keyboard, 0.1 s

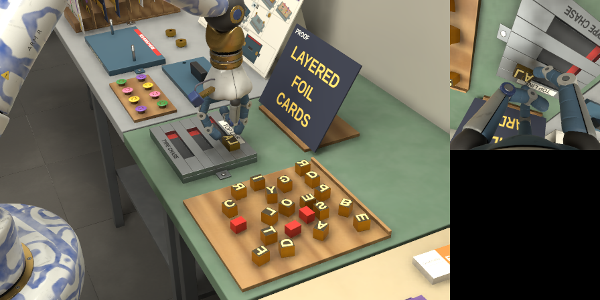R -18 649 1057, 0 100 -1, -36 1 93, 36, tips 0 29 103, 22 12 147, -22 13 146. Base. Camera 689, -2 54 84, 100 4 0

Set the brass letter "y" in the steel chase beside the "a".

> d1 r6 s3 e1 x1
